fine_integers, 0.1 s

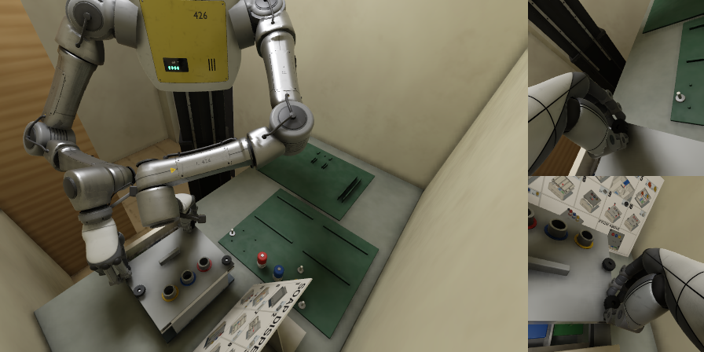R 564 -209 135, 0 1 -100, 98 17 0, 18, tips 16 34 134, 26 68 135, 6 68 135, -11 46 60. L 448 -49 133, 0 0 -100, 99 -16 0, 18, tips 16 -34 134, 26 -68 136, 7 -67 135, -11 -46 60. Base. Camera 924 49 752, -72 18 -67, 19 98 6
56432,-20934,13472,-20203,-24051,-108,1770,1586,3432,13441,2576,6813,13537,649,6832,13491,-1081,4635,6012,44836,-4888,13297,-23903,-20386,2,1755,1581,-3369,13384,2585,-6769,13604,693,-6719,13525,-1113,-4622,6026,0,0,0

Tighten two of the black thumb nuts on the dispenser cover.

56515,-20953,13563,-20222,-24070,-100,399,1585,3679,13339,2580,6712,13487,650,6782,13441,-1077,4554,6074,44957,-4950,13308,-23923,-20412,-56,371,1581,-3619,13282,2493,-6568,13553,695,-6571,13523,-1111,-4569,6049,-1,6,0
